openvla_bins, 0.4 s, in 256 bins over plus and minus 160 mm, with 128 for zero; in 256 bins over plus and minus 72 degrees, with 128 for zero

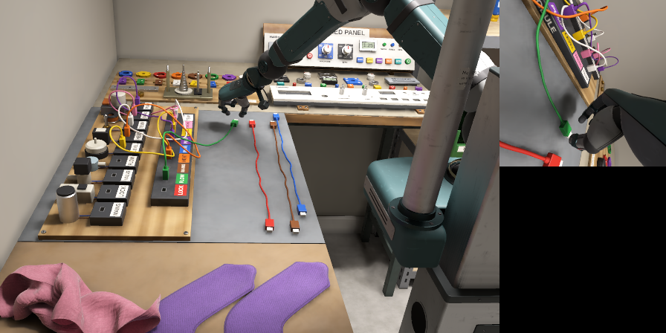R -45 -156 1420, 5 52 85, -98 -15 15, 14, tips 15 27 124, 15 67 125, 6 44 75. Base. Camera 608, 6 -87 -49

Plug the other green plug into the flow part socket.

126 142 135 128 128 128 37 128 128 128 128 128 128 128 128 128 128 128 128
